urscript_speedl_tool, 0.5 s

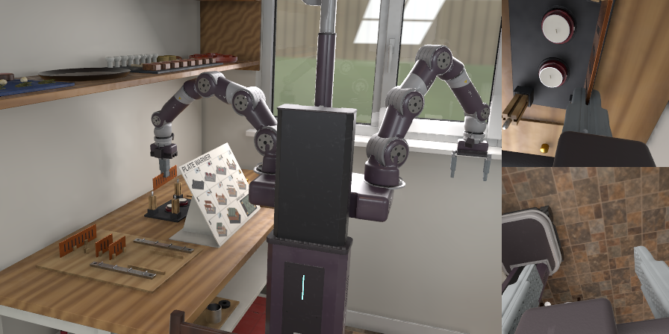R 768 481 1750, 0 100 0, 94 0 -34, 94. L -329 569 1998, 2 100 6, -93 0 37, 2. Base. Camera 717, 1 26 97, 100 -2 0

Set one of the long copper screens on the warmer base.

speedl(in_tool([0.000, 0.000, 0.000, 0.00, 0.00, 0.00]), a=5) # right
rq_move(0) # right
speedl(in_tool([0.003, -0.003, 0.024, 0.00, 0.00, 0.00]), a=5) # left
rq_move(254) # left
set_base([0.000, 0.000, 0.000])
